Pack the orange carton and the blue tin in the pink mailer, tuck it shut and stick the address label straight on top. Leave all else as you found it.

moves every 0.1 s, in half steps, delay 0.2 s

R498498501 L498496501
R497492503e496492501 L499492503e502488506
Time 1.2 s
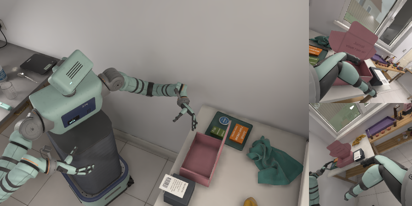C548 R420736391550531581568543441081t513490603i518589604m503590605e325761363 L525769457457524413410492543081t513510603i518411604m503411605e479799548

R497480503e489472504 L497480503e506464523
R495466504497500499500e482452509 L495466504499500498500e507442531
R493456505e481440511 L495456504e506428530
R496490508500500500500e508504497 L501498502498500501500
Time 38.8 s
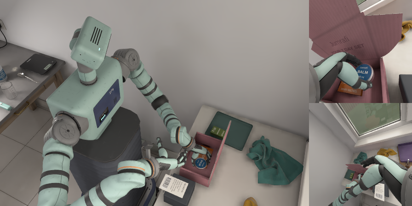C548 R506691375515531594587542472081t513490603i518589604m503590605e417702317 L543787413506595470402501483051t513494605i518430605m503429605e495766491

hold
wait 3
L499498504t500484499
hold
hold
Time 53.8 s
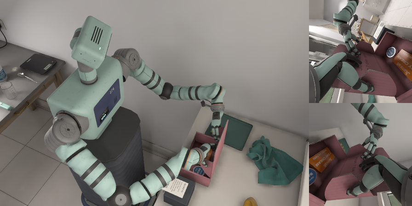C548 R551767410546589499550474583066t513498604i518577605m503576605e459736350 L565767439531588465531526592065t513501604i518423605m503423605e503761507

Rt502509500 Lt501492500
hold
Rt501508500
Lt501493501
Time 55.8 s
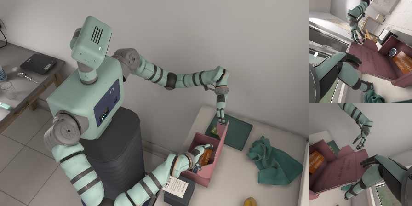C548 R543752399554584508552460575081t513491604i518587605m503587605e448735339 L569754454524591466521529593061t513497604i518423605m503423605e509754518

R494486513529514481500 L503494514497482522500
R494486513529516481500 L503494514497482522500
R494486513529516481500 L505496513499482522500
R496488512527514482500 L504496511500482523500
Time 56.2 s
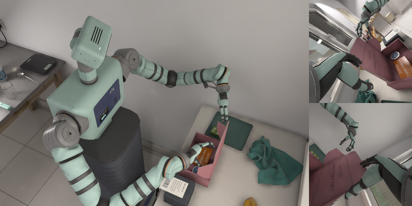C548 R542749402567572520553436555081t513491604i518587605m503587605e441748344 L570753457511594467501533594062t513497604i518423605m503423605e509752521

R501488510526514482500 L505496509500482523500e504494501
R508490510524514485500 L506498506498482524500e505496496
R517496511523512486500 L507504502499480526500
R525500510519510487500 L508506497499478526500
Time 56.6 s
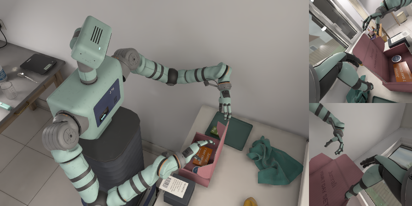C548 R543746405577558526549420534081t513491604i518587605m503587605e435761356 L571753460499595467482532593062t513497604i518423605m503423605e510750522

R529500511518508490500 L509508495499478528500
R532502512516508490500 L510508492497478529500
R534502511516508490500 L510508492497478529500
R533500510516508490500 L508510493499478528500
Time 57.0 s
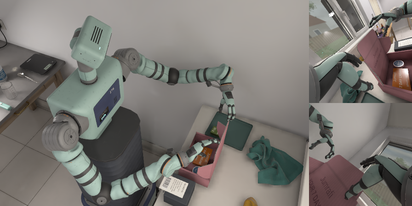C548 R549746408584547528543412519081t513491604i518587605m503587605e436766368 L573755459484592465461527588062t513497604i518423605m503423605e511749522

R531500508516508490500 L509508495499478526500
R524500508514508491500 L507506495499482522500
R517500507509506495500 L502504495499486515500
R510498503505504496500 L501500496500490511500
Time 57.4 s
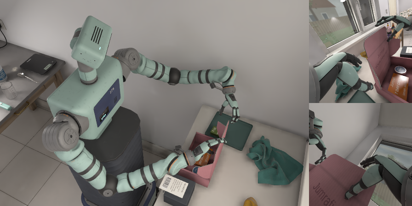C548 R557747410588538528538408506081t513491604i518587605m503587605e440767377 L576758458471587459442518579062t513497604i518423605m503423605e512748521

hold
R497496499
hold
hold
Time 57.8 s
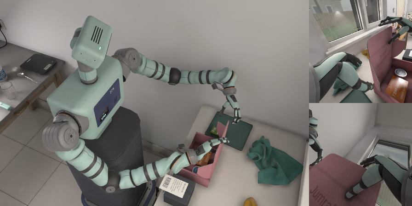C548 R560747411590535527535407502081t513491604i518587605m503587605e442766381 L576759457468585457436514576062t513497604i518423605m503423605e513748521

hold
hold
hold
L497496497
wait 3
R496502499502500499500
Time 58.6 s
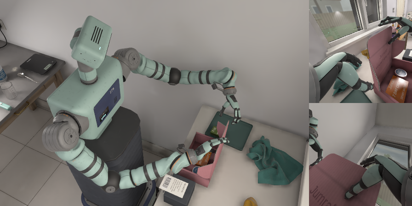C548 R560747411590535527536407502081t513491604i518587605m503587605e442766381 L576759457468585458436514576062t513497604i518423605m503423605e513748521

R491508499
R485516501
R479520505
R472518510502500499500
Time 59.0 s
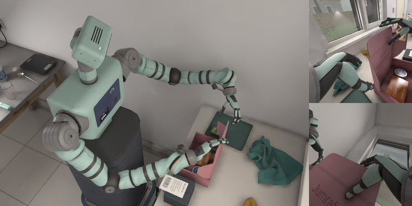C548 R559749411590534527535406501081t513491604i518587605m503587605e442767380 L576759457468585457436514576062t513497604i518423605m503423605e513748521

R468514511
R467514514
R467514514i499495502
R469518513i499492503
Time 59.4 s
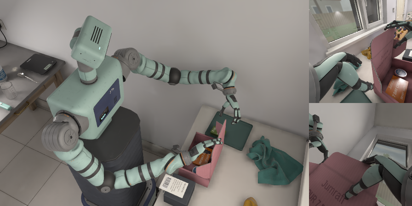C548 R553752413590534527535406500081t513491604i519593603m503587605e437770382 L576759457468585457437514576062t513497604i518423605m503423605e513748521

R471522513i499490504
R472526512i498487505
R476530511i497484506
R480536509i497481506
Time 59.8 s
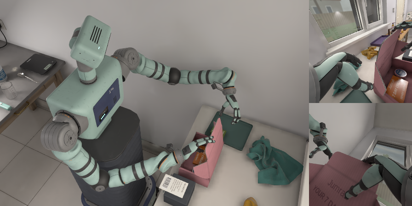C548 R546755417590533527534406500081t513491604i520597601m503587605e430773385 L576758457468585457437514576062t513497604i518423605m503423605e513748521

R481540507i496479507
R485540505i496478507
R487534505i497482505
R486524503
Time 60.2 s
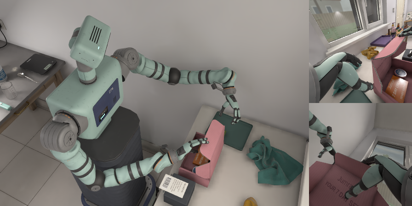C548 R541761419590533527534406500081t513491604i518588605m503588605e425774386 L576759457468585457437514576062t513497604i518423605m503423605e513748521

R488514502i499493501
Ri499496501
R497502499i500498500
Ri500499500
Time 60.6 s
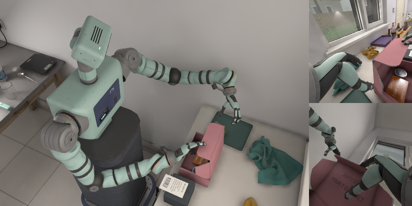C548 R539766420590533528535406500080t513491604i517579607m503588605e422775386 L576759457468585457436514576062t513497604i518423605m503423605e513748521

Ri499500500
Ri500501500
hold
Ri500499500
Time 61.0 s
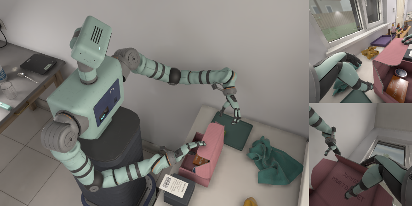C548 R539766420590534528535406500081t513491604i517584606m503588605e422775385 L576759457468585458436514576062t513497604i518423605m503423605e513748521

R499502498i500499500
R499506498i500499500
R499512496499500503500i500501500
R501522496498500505500i500502499
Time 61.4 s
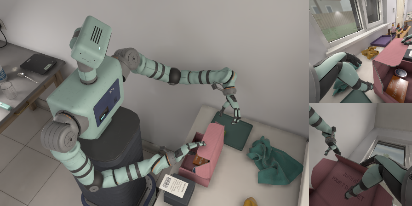C548 R539766420590534527535406500081t513491604i517584606m503588605e422775385 L576759457468585457437514576062t513497604i518423605m503423605e513748521

R502530495498500507500i500502499
R504532492499500509500
R504526492497500510500i500502500
R502520495497500510500m500496501
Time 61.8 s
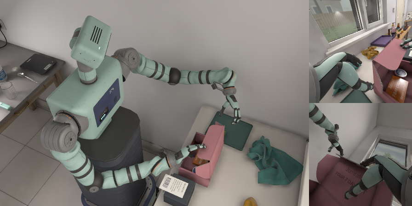C548 R539772419589537527538408501081t513491604i518585605m503591605e422775385 L576759457468585458436514576062t513497604i518423605m503423605e513748521

R502512495i500503499m500493501
Rm500491502
Rm499489502
Rm499488502
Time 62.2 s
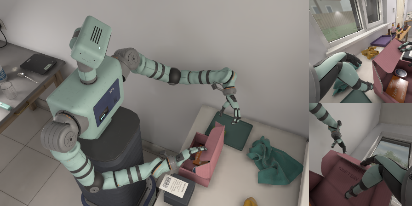C548 R540775419587541527542409503081t513491604i518588605m504594604e423775384 L576759457468585457437514576062t513497604i518423605m503423605e513748521

Ri500499500m499488502
hold
Rm499490501
hold
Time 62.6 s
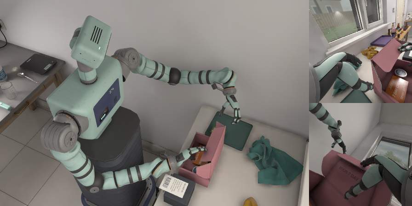C548 R540776419587541527542409503081t513491604i518588605m504590605e423775384 L576759457468585457436514576062t513497604i518423605m503423605e513748521

Rm498492501
Rm498493501
Rm498494501
R499500498m499496500
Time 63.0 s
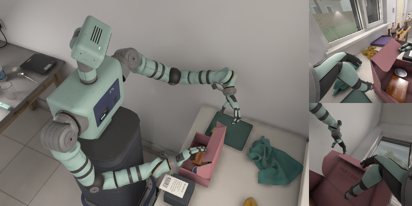C548 R540776419587542527542409503081t513491604i518587605m504585606e423775384 L576759457468585457436514576062t513497604i518423605m503423605e513748521

Rt500502501i500499501m499495500 Lt500498500i500503500m500501500
R497496499501500502500t500509501i500491501m500494500 Lt500493500i500507500m500505500
R494488500499500503500t500514501i500486501m500489500 Li500507500
R492476503498500505500t500511500m500488500 Lt500494500i500506500m500505500
R491464503499500509500t500507499i500491500m500489500 Lm500505500
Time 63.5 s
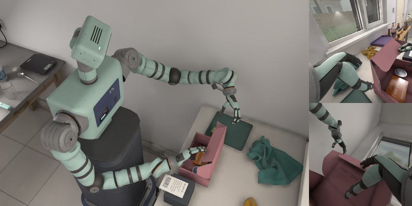C548 R540776419587542527543410503079t513493604i518584605m503584605e423775384 L576759457468585458436514576057t513495604i518426605m503425605e513748521

R488452502498500513500t500504499i500497500m500490500 Lt500495500i500503500m500501500
R487442500495500517500t500502500i500497500m500501500 Lt500499500i500500501m500502500
R487438498493500522500t500503500i500497500
R488436496494500525500e515496531
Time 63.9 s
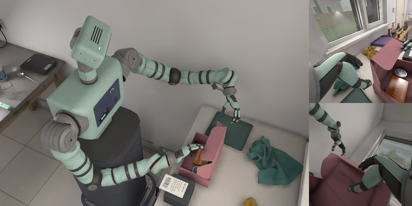C548 R538769419584548526549413504054t513505605i518571606m503573606e420776389 L576759457468585457437514576045t513489604i518432605m503430605e513748521

R486444486497500527500t500502500e525494500
R482454474500500530500t500499500i500500499m500499500e528494477
R476466462504498530500t500507499i500495499m500496499e526494453
R470478451511498530500t500501500i500500499m500498500e518490426
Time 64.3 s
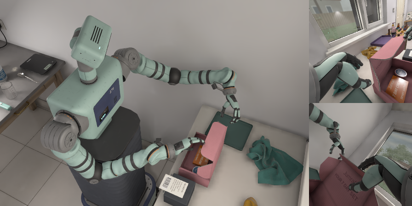C548 R535757418574563524563423508052t513508605i518568606m503577606e422775394 L576759457468585457436514576045t513489604i518431606m503431605e513748521

R467486442513498531500t500501500i500501500m500495500e513484406
R468490439515498531500m500495500e511476394
R478496438515498531500m500495500e513470404
R494504441515496531500t500508499i500495500m500499500
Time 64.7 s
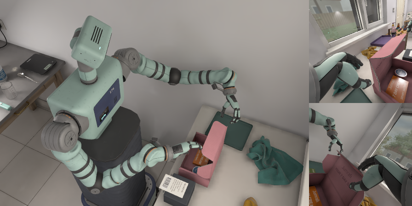C548 R529752408557577530580440505047t513510605i518567605m503573605e426773380 L576759457468585457437514576045t513489604i518431606m503431605e513748521

R517516445515496531500t501517497i500490499m500497499
R539528448515498531500t500499500i500501500m500499500
R554534453514498529500 L497502499
R561538462514498527500 L499508496501500502500
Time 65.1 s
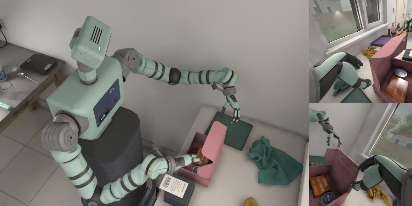C548 R528754396537584540591459501036t513517604i518563605m503569605e430767363 L576759457468585458436514576045t513489604i518431606m503431605e513748521

R557536476511498526500 L499516492501502504500
R545530490510500522500 L500522489501502504500
R530520502508500516500 L499524490503500503500
R517510507504500511500 L497518492503500503500
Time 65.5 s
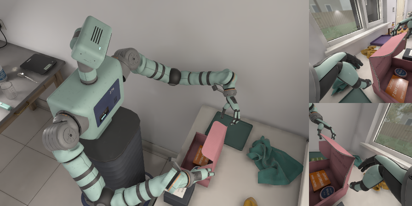C548 R540763388517585549598480500044t513511605i518568605m503568605e442758358 L576761456466584458437513576045t513489604i518431606m503431605e513748520

R506504504502500506500 L499510496
R501500502
hold
hold
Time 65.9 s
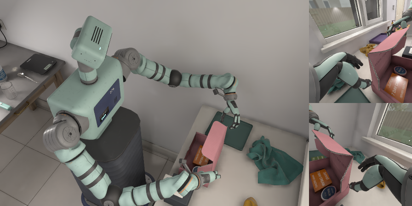C548 R545766389509584553600490499044t513511605i518568605m503568605e448755359 L577766455464584460437510577045t513489604i518431606m503431605e513749518

R496496501500500500500 L497496497
R499496504501500502500 L495496493
R506498511 L492496488501500502500
R511498519501500504500 L488496479501500504500
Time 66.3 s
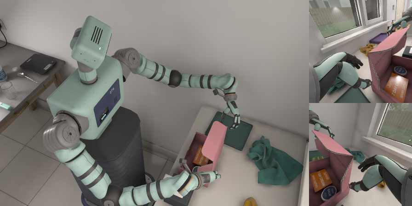C548 R545766389509584553600490499044t513511605i518568605m503568605e448755359 L577766454464584460437510577045t513489604i518431606m503431605e513749518

R514496527501498504500 L484496472502500506500e502504480
R511496532503498503500 L481496471
R508496535 L477496470
R504498535499500498500 L473496471
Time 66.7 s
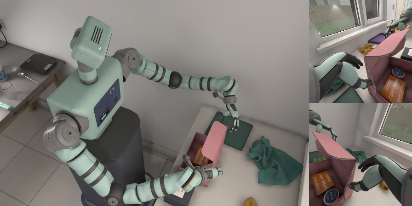C548 R548766394506584554600493500045t513511605i518568605m503568605e452753361 L574766449462583460436507577045t513489604i518431606m503431605e513749515

R499498534497500497500e505498502 L472498476499500496500
R492500532497500492500e496504499 L469500484497500492500t501500501
R485502529495500487500e483518506 L465502491493500487500
R473506526491502480500 L462506501489500481500
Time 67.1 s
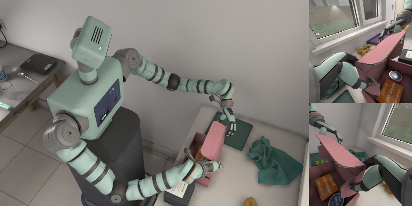C548 R549766401506584554600493500045t512510605i518568605m503568605e454753364 L570766444463584460437508577046t512490604i518431606m503431605e511752514

R464508523489500474500 L459510510487500475500t502499500
R461512520487500471500t502501500 L459512515486500473500
R462518520485500469500 L461516516486500471500t502495500i500504500m500502500
R464520517486500471500t502501500 L463522515485500469500t501491499i500507499m500503499
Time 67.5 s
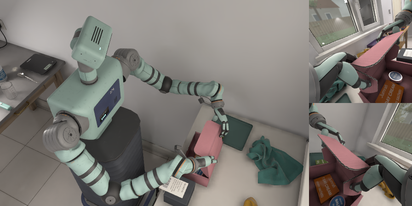C548 R544768406521586548597476501046t512510605i518569605m503568605e447759365 L562768445477585454439525575047t511490605i518431606m503431605e502760518

R466524516486500471500t502501500 L465526515486500471500e423542493
R467528516488500472500 L467528514489500474500m500503500
R469530515489500476500t502501500i500498501 L467530514490500478500t501498500i500504500m500501501
R471532513492500484500 L469534513492500484500t501500500
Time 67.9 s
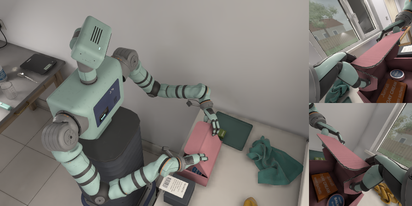C548 R538773409538584539590457504046t512510604i518569605m503568605e434768369 L556772447494583445446543572041t512487604i518433605m503434604e486769519

R471532514494498489500 L472536512494500489500t501501500i500502500m500499500
R474532511t502502500 L476536511497502492500
R478532510499500498500i500497500 L477534508t501500500
R486526507t501504500i500499500m500499500 L483526506t502500500i499502500
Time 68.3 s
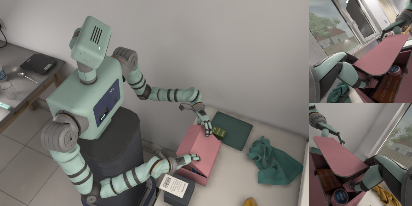C548 R532780412549580534584446508046t512510604i518569606m503568605e423772372 L550779450505580440452555569041t511487604i518433605m503435605e472774518

R491516503t501508499i500496499m500497499 L489516504
R494508502500500500500 L494508500i500501500
Rm500497500 Li500501500
Rt501504500 Lt502499500
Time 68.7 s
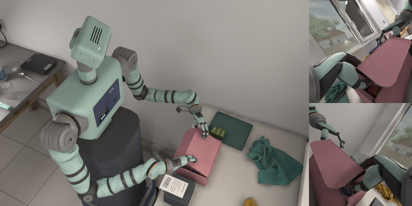C548 R529785414550580534583445508045t512511604i518569606m503568605e419774374 L547785452506579440454556569044t511489604i518433605m503433605e468775518

Rt501502500i500499500m500498500
R497496499t501500500m500499500 L498496501
R498488494i499500500 L499490504
R499478490501500502500t501500500 L504480511
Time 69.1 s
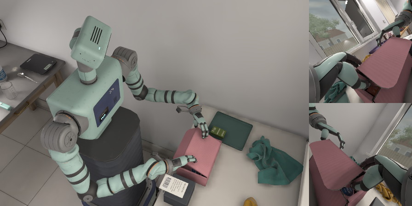C548 R528786414550580534583444508042t512513604i518568605m503568605e418774374 L546785452506580440454556569044t511490604i518433605m503433605e467775518

R505462477504500505500 L517466517e520492510
R510450462505500509500 L527454522501498502500
R516448450507502513500i501501500 L535448521504496505500
R519454440510504518500t500499500i501500500m500501500 L538448516506494511500
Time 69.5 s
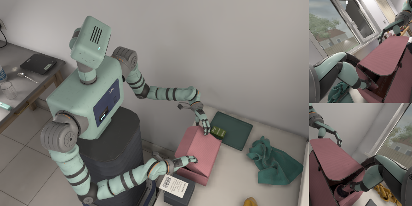C548 R529780410548581535584447507043t512512604i517568605m503567605e420773371 L549780455506580440453555569044t512490604i518432605m503434605e470774520

R522470441513508519500 L532452508509490514500t500501500i500499500m500498500
R513488466508508512500 L516470503508492510500
R502496489
hold
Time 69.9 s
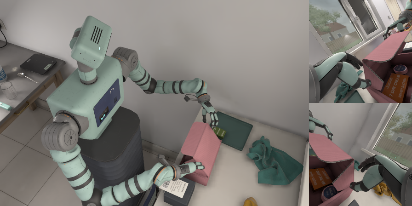C548 R534773398539583540591458500044t513511604i518569605m503568605e427767362 L557771458502583445445547569044t513489604i518433605m503433605e480769525

hold
R501498497503502501500 L498494501501498502500
R506502494503504503500 L498490501503496503500
R512506487506508506500 L499482503505490507500
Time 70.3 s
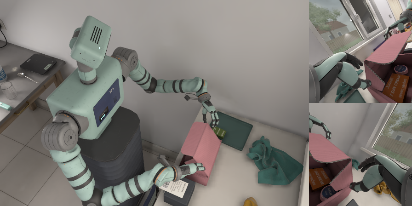C548 R534773398539583540591458499044t513511604i518569605m503568605e428767361 L557770458502583445444546569045t512490604i518432605m503432605e481769526

R520508478510512509500 L498472505508484510500
R527510474513516512500 L492464501512482515500
R533514473516520516500 L486458490512480517500
R536516475517522517500 L476458475510480516500
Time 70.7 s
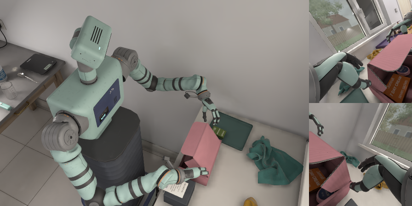C548 R538775395537583542593464490044t513511604i518569605m503568605e430766362 L556766459501586449435539565045t512490604i518432605m503432605e483767528

R535516479517522517500 L468462458509482514500e526494482
R531516487517522517500e536490517 L460470440507486513500e526500465
R530516494517522517500e537484508 L454480425505492509500e523506451
R529516498517522517500e537480502 L451490416504496505500e515510442
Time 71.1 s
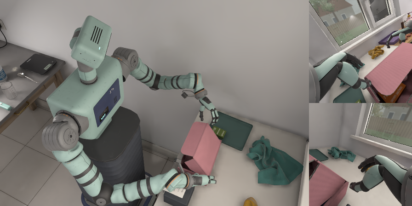C548 R546779390533582548594480471044t513511604i518569605m503568605e437765366 L551758452498590456423526558045t512490604i518432605m503432605e488765528

R530516500517524517500e539476501 L450498414501496504500e507514436
R530516500516524520500e541474502 L453502415501498504500e501514432
R530516500516522520500e541472502 L455502416
R526514501514520516500e539472501 L461502427501498502500
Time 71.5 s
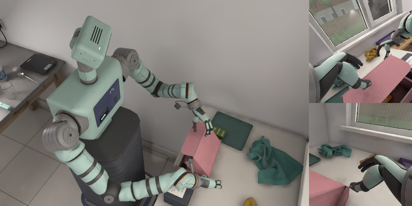C548 R553783390530580553589498454044t513511604i518569605m503568605e445761367 L541757434496591458419521555045t512490604i518432605m503432605e491767516

R522510503513518512500e534472499 L468504439
R515506501510514509500e527476497 L476502457
R508504499506508506500e518482496 L485500476
R504500501503504503500e512490498 L492498488
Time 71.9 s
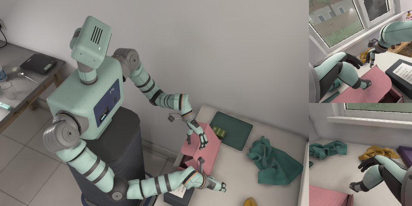C548 R559787390528577557581514442044t513511604i518569605m503568605e453755368 L534759419495591459418520554045t512490604i518432605m503432605e491769503

hold
hold
hold
hold
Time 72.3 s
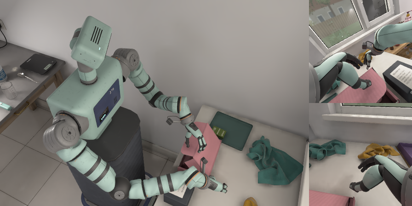C548 R560787390528576558578517440044t513511604i518569605m503568605e455753367 L533759417495591459418520554045t512490604i518432605m503432605e490769500

hold
hold
L499498503
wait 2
R499502504 L497498499
R504508511e511490500 L497500499
R509516518e516484503 L498504501501500502500
